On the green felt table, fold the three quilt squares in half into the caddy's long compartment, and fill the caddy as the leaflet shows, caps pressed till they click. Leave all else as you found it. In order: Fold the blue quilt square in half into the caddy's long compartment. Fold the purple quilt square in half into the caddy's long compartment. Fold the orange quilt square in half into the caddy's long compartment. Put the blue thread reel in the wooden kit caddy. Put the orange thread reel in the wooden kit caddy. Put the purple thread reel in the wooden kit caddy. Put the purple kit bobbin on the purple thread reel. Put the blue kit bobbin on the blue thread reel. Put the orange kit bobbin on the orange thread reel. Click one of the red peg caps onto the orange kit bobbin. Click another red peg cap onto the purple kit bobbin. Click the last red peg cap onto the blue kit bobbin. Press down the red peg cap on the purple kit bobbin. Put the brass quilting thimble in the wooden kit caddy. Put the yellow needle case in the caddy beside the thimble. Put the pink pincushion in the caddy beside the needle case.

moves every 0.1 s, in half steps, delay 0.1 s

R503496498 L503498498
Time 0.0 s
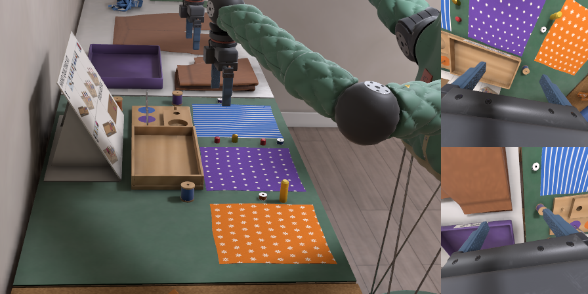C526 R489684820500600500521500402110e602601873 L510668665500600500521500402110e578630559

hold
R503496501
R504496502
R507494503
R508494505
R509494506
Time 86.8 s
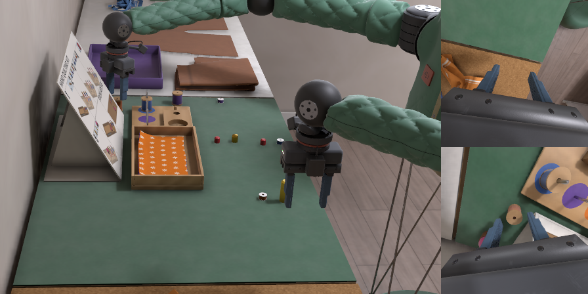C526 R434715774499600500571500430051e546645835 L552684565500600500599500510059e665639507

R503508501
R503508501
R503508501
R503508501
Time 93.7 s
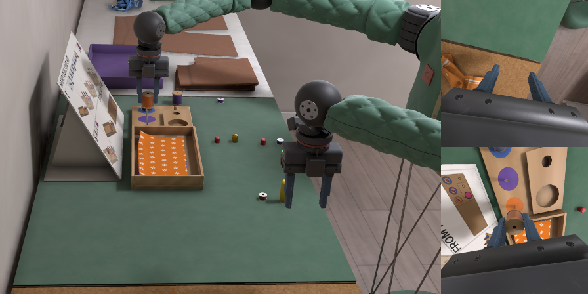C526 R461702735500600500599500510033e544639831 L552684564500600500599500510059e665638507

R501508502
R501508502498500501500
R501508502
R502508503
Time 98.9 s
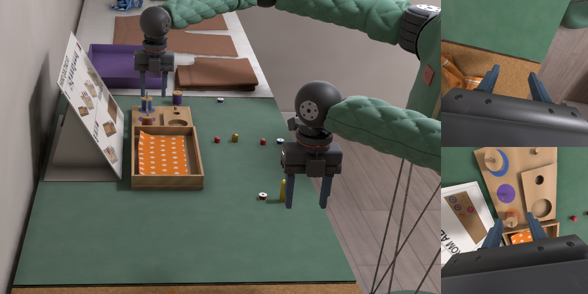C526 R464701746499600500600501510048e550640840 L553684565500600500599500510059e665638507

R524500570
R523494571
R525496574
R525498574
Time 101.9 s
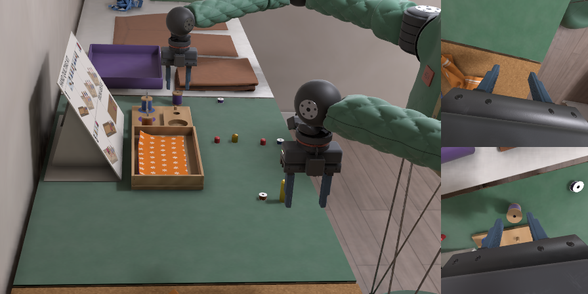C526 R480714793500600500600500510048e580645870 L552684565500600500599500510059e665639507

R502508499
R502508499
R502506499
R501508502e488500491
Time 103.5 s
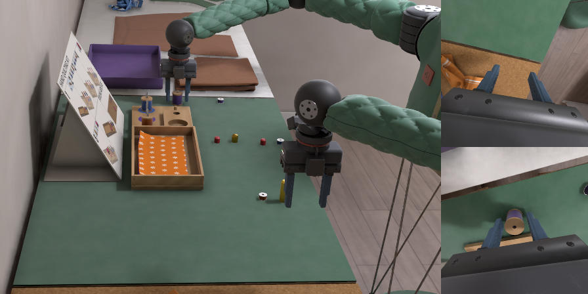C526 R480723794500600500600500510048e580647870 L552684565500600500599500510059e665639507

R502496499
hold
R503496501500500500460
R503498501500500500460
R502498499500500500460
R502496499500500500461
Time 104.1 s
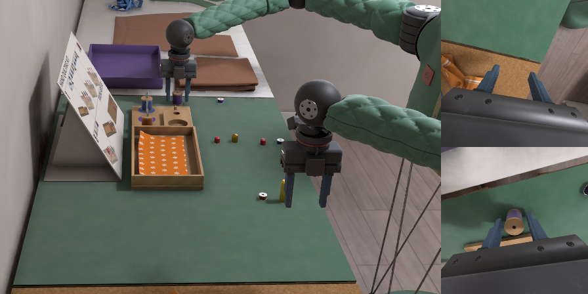C526 R480723793500600500600500510039e580647870 L552684565500600500599500510059e665639507

hold
hold
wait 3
R503488501
R503478501
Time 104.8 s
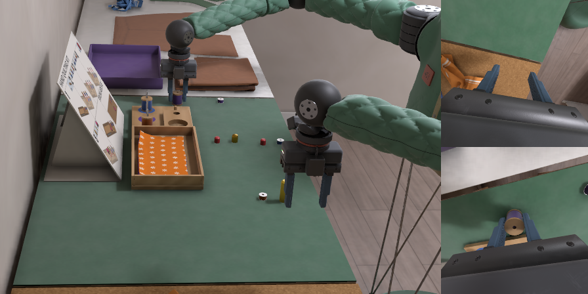C526 R480723793500600500600500510033e580647869 L552684565500600500599500510059e665639507

R500468500
R500460500
R503448501
R503438501e491482494 Le489500502
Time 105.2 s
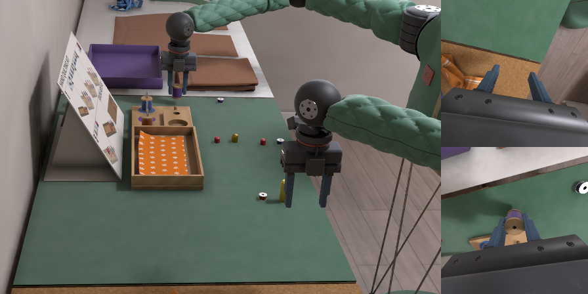C526 R480716793500600500600500510033e580646870 L552684565500600500599500510059e665639507

R501434497
R500434493
R493442481
R484452467
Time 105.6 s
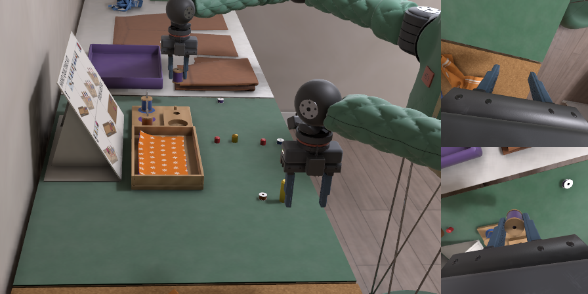C526 R479703792500600500600500510033e580642870 L552684565500600500599500510059e665639507

R478468453
R475484445
R474494443
R474494443500500500500e447490453
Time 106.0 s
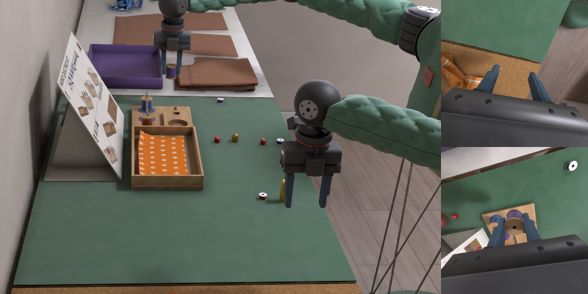C526 R474697782500600500600500510033e573641864 L552684565500600500599500510059e665639507

R475494445e445494449
R474494443e447498448 Le487504501
R473498446e448498447
R472496444
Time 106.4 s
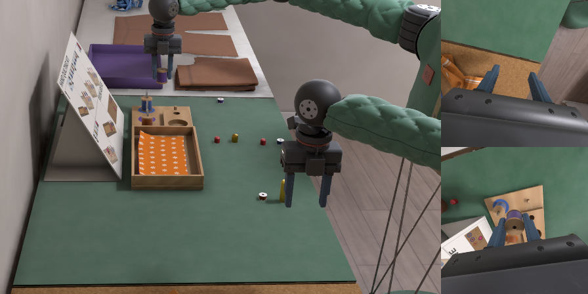C526 R467697770500600500600500510033e563639856 L552684565500600500599500510059e665638507

R472494444
R475496445
R478498453
R483502461
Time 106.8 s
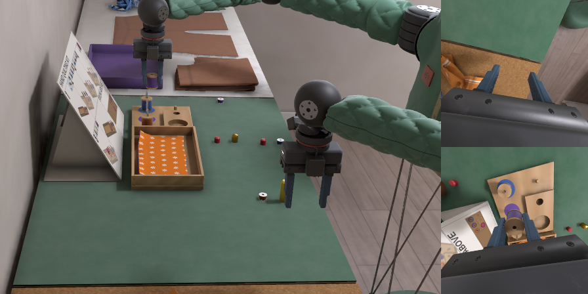C526 R461697757500600500600500510033e554639846 L552684564500600500599500510059e665639507

R490512476
R496520490
R500520500
R501514502
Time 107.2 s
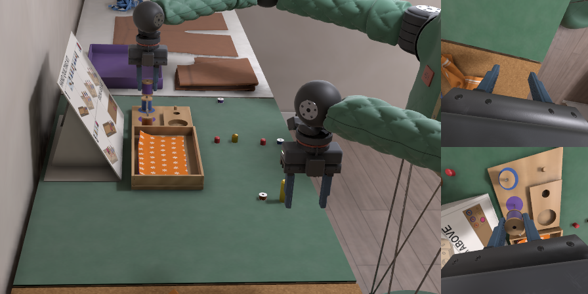C526 R459701752500600500600500510033e550640841 L552684564500600500599500510059e665639507

R502506503
hold
R503498501
hold
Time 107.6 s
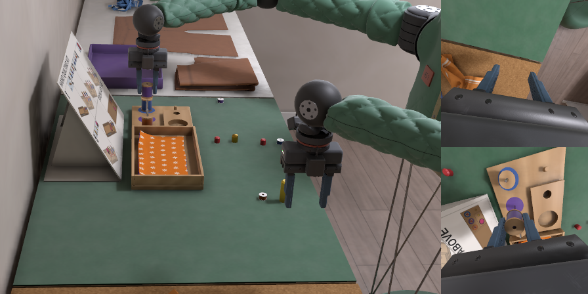C526 R459702753500600500600500510033e550641841 L552684564500600500599500510059e665639507

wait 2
R502496503
hold
R502498503
hold
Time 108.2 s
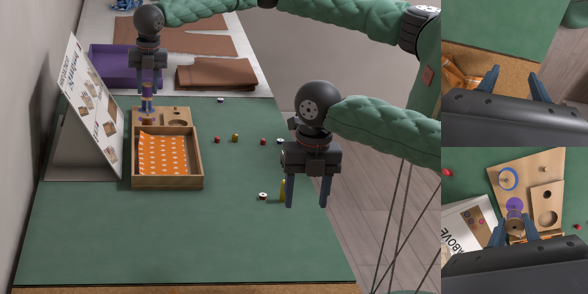C526 R459702753500600500600500510033e550641841 L552684565500600500599500510059e665639507

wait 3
R503500501
R502504499
R502506499
R501508502e489504486
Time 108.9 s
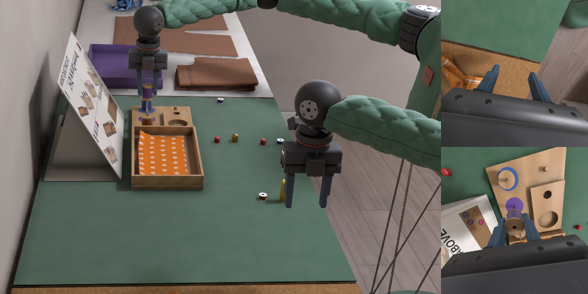C526 R459703752500600500600500510033e550641841 L552684565500600500599500510059e665639507

R502508503e490504487
R501508502e491504489 Le488494503
R503510501
R502508503
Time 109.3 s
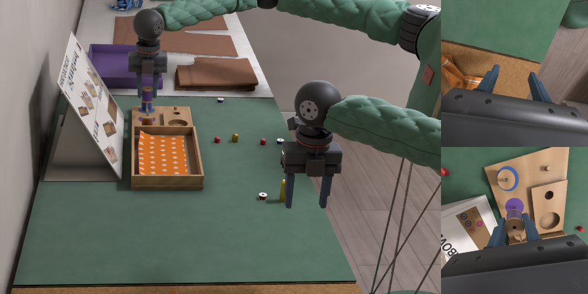C526 R459706753500600500600500510033e550641841 L553684565500600500599500510059e665638507

R501506502
R503510501
R503508501
R501508502
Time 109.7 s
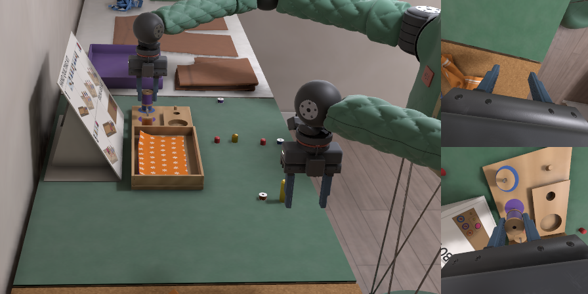C526 R459708752500600500600500510033e550642841 L552684564500600500599500510059e665638507

R501508502
R501508502
R501508502
R502508503
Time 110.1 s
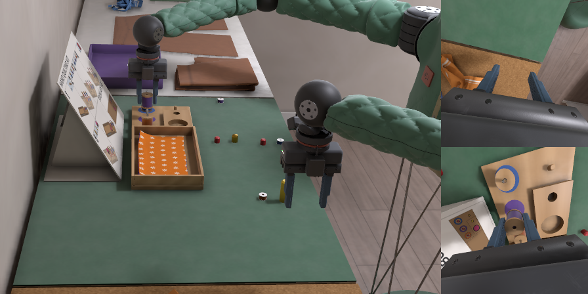C526 R459710752500600500600500510033e550643841 L552684564500600500599500510059e665638507

R503508501
R501508502
R501508502
R501508502
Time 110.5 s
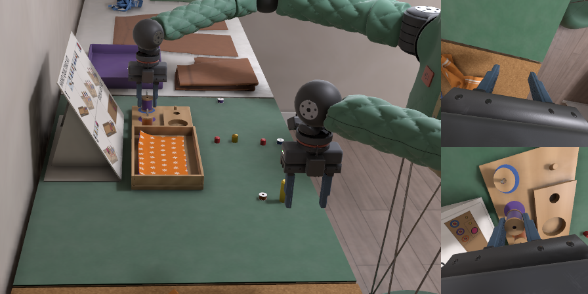C526 R459713753500600500600500510033e550644841 L552684564500600500599500510059e665638507

R503508501
R504508502
R502508503
R501508502
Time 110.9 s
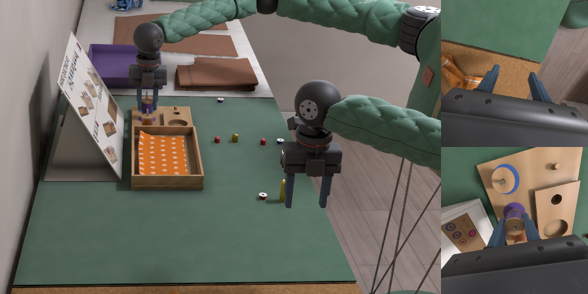C526 R459715753500600500600500510033e550646841 L552684564500600500599500510059e665638507

R501508502
R501508502
R503508501
R503510501
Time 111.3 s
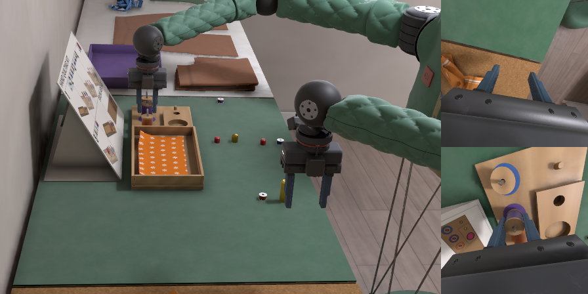C526 R459717753500600500600500510033e550647840 L552684564500600500599500510059e665638507

R501510502
R501508502e489500486
R501506502e493502488
R501504502 Le487502501
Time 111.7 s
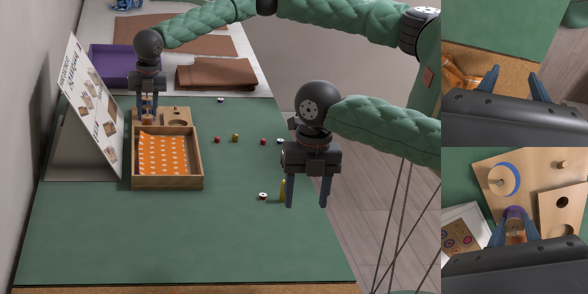C526 R459720752500600500600500510033e550647840 L552684565500600500599500510059e665638507

R503498501 L501498502
hold
R501498502
hold
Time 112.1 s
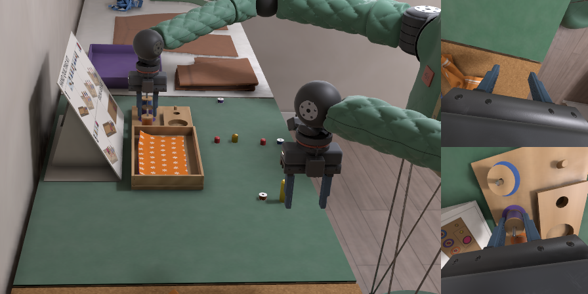C526 R459720752500600500600500510033e550648840 L552684564500600500599500510059e665639507

L504496502
hold
R502498503500500500515
hold
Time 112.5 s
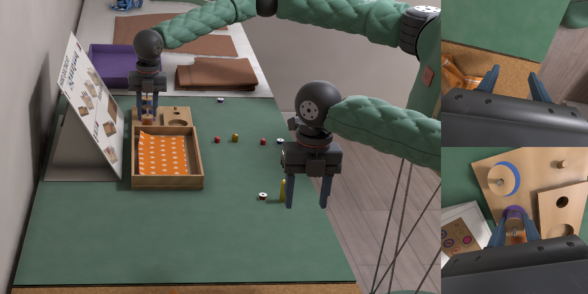C526 R459720752500600500600500510033e550648840 L553684564500600500599500510059e665639507

hold
hold
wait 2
R501484502
R501470502e492490491
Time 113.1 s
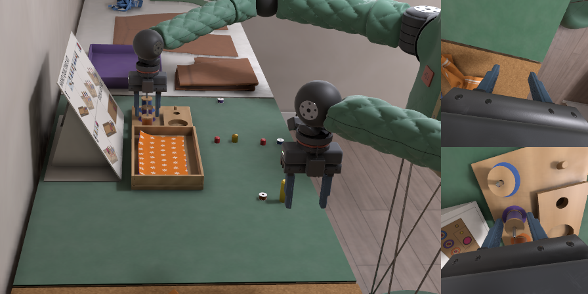C526 R459720753500600500600500510048e550648840 L553684564500600500599500510059e665639507

R503456501e495480492
R503446501
R504434502
R510430508
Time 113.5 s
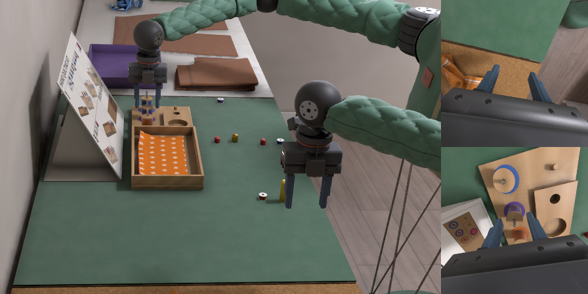C526 R459712753500600500600500510048e550643841 L553684564500600500599500510059e665639507

R526446524
R543470539500500500497
R555486551e536496543
R559496553
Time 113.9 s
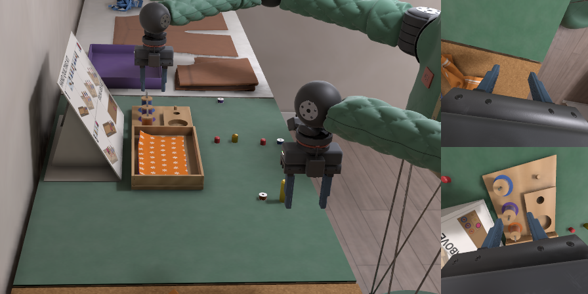C526 R464701757500600500600500510048e555641847 L552684564500600500599500510059e665639507

R559500553
R556502552
R558502551
R559502553500500500497
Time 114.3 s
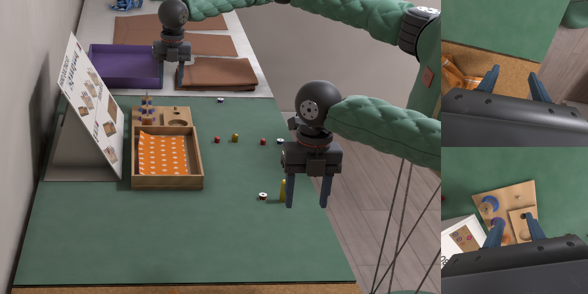C526 R477701768500600500600500510045e566641859 L553684565500600500599500510059e665639507

R559500553e549502540
R559500553
R558500551
R558500551
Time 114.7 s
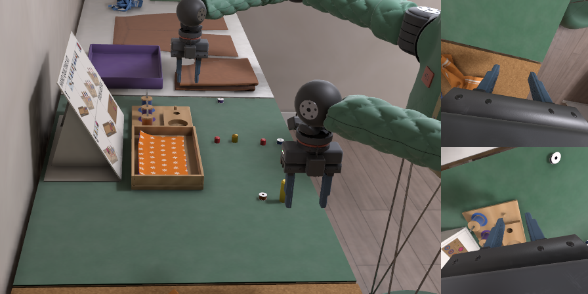C526 R489701780499600500600501510042e580642869 L553684565500600500599500510059e665639507

R557500550
R557502550500500500497
R557500550
R557500550
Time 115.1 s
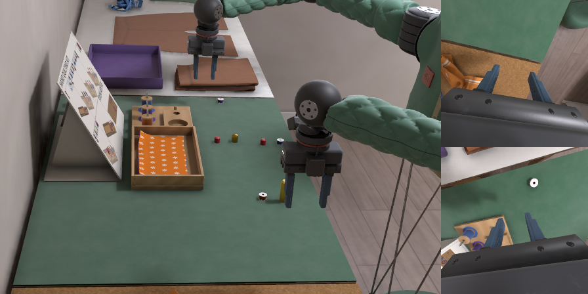C526 R502702791499600500600501510042e594644878 L553684565500600500599500510059e665639507

R554510549
R547522542
R530540526
R514554510
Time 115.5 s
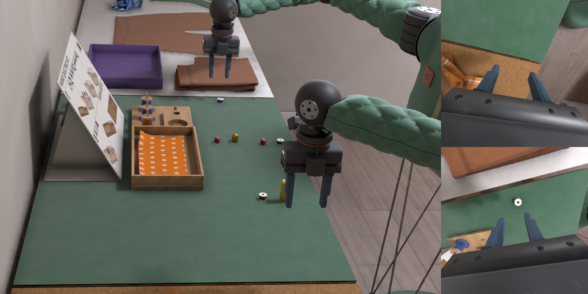C526 R513705801499600500600501510039e608646885 L553684565500600500599500510059e665639507

R506552501
R503542501
R502530499
R503520501
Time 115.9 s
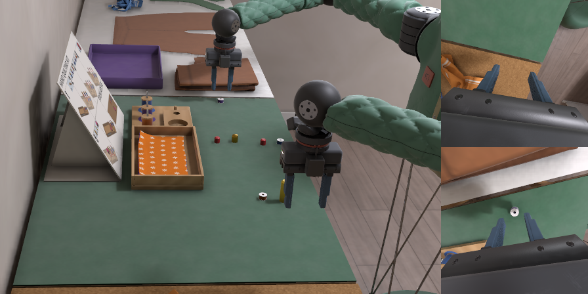C526 R514716803499600500600501510039e610647886 L552684565500600500599500510059e665639507

R502508499500500500500
R502500499
hold
hold
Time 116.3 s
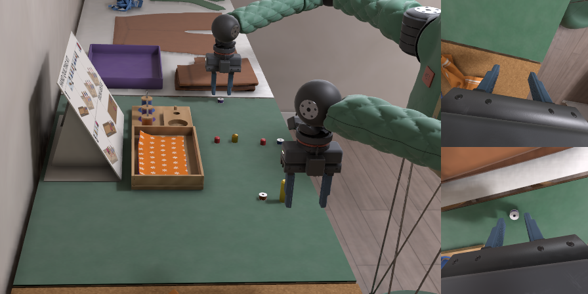C526 R515720803500600500600500510039e609648886 L552684565500600500599500510059e665639507

hold
hold
R501496497
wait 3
R503500501
R504504502
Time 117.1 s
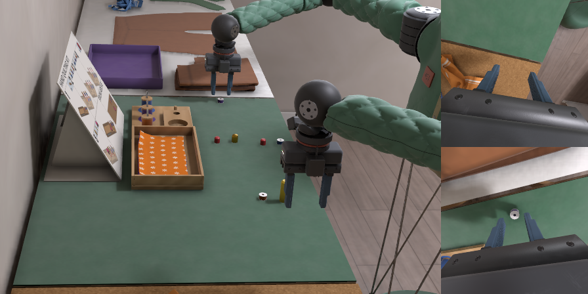C526 R514719802500600500600500510039e609648885 L552684565500600500599500510059e665639507

R504506502
R503508501
R502510499
R502508499
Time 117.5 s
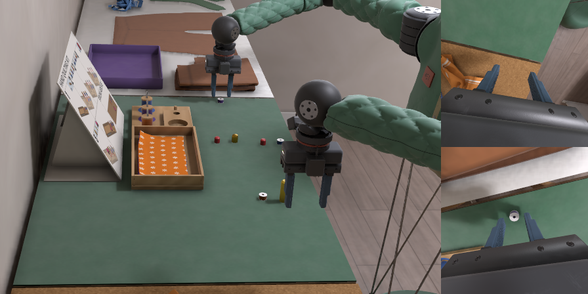C526 R515721803500600500600500510039e609648885 L553684565500600500599500510059e665639507

R503508501
R503508501
R502508499
R502508499
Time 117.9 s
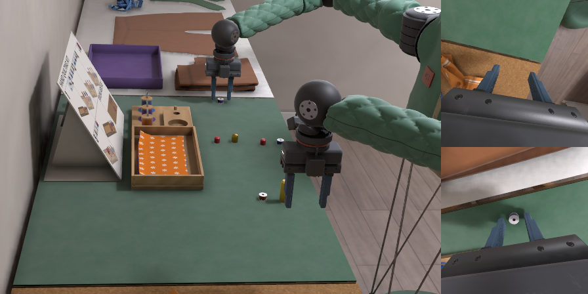C526 R515724803500600500600500510039e609648885 L552684565500600500599500510059e665639507

R502506499
hold
hold
R503498501
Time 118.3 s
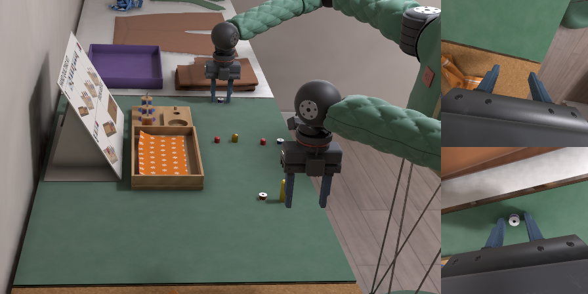C526 R515726803500600500600500510039e608649885 L552684565500600500599500510059e665639507

hold
hold
R502496499500500500494
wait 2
R502498499500500500494
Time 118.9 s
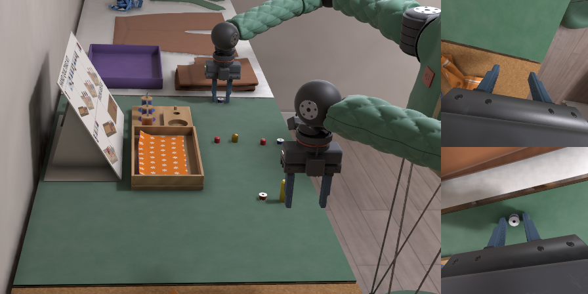C526 R515726803500600500600500510033e608649885 L552684565500600500599500510059e665639507

hold
R503498501500500500494
R503496501
R502496499500500500494
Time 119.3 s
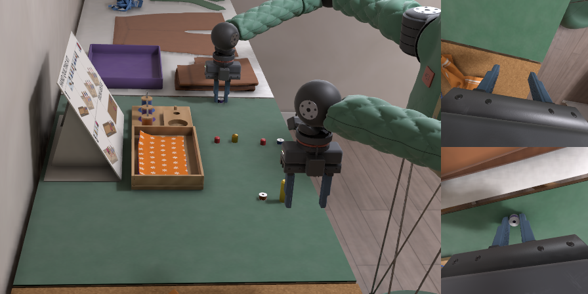C526 R515726803500600500600500510021e608649885 L552684565500600500599500510059e665639507

hold
hold
hold
R503496501500500500494
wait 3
R502488499
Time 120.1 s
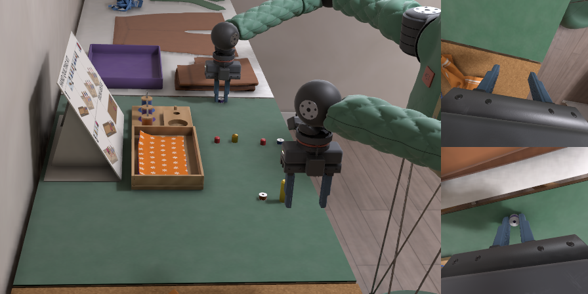C526 R515726803500600500600500510019e608649885 L552684565500600500599500510059e665639507

R502476499
R502462499
R500452500
R500438500e493486497 Le490500504
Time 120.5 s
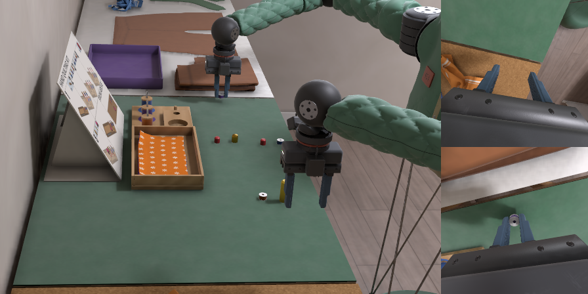C526 R515720803500600500600500510019e609648885 L552684565500600500599500510059e665639507

R501432497
R493422493
R484428482
R468450468
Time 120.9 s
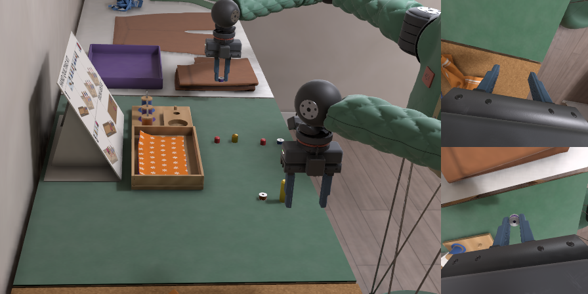C526 R513706801500600500600500510019e609646885 L553684565500600500599500510059e665639507

R455468457
R449482452
R445490449
R447496448
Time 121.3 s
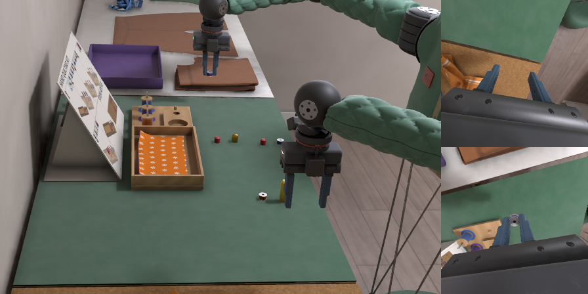C526 R503700792500600500600500510019e597644880 L552684565500600500599500510059e665639507

R450496449e428488455
R448496450
R449496452
R449496452
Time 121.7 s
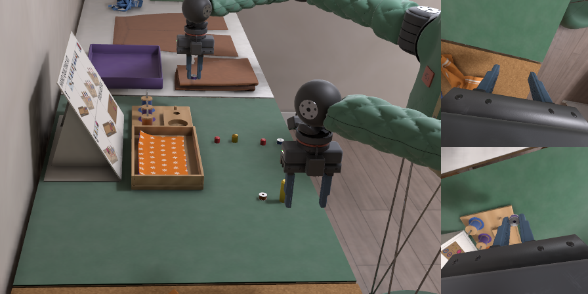C526 R491700781500600500600500510019e582642871 L552684565500600500599500510059e665639507

R448496450
R448496450e436494446
R447496448e436494443
R446494451e436494438
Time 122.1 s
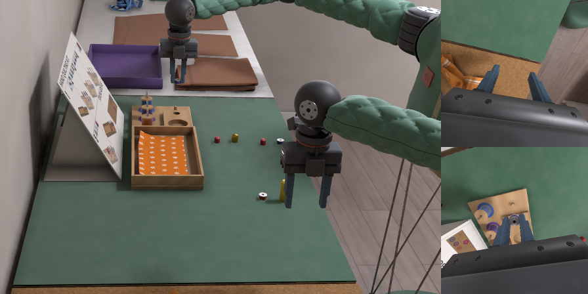C526 R479700770500600500600500510019e570641862 L552684565500600500599500510059e665639507

R446496451
R445496449
R449496452
R455496457
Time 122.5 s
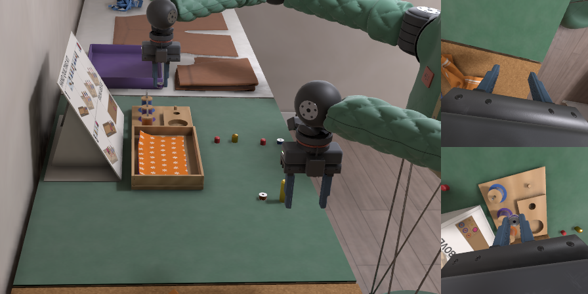C526 R466699759500600500600500510019e558640850 L552684565500600500599500510059e665639507

R466500467
R477512479
R489522490e479510473
R496524498e487508482
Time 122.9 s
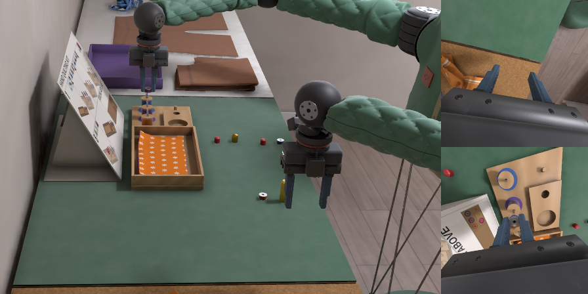C526 R459701752500600500600500510019e551640841 L553684564500600500599500510059e665639507

R501518502
hold
R501498502
hold
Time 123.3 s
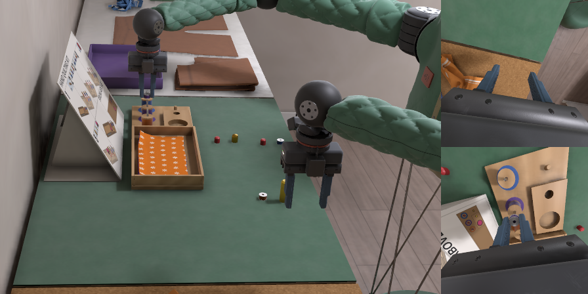C526 R459705752500600500600500510019e550641841 L553684564500600500599500510059e665639507

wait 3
R502498503
R503498505
hold
hold
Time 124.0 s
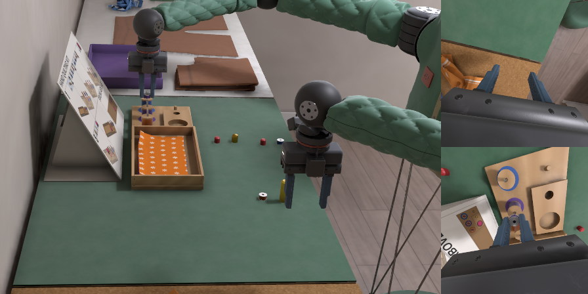C526 R459705753500600500600500510019e550641841 L553684564500600500599500510059e665639507

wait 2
R502500499
R502502499
R503504501
R501504502
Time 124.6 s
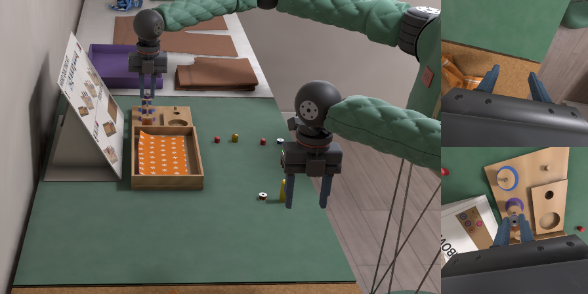C526 R459706752500600500600500510019e550642841 L553684564500600500599500510059e665639507

R501504502
R503502501
R503502501
R501504502
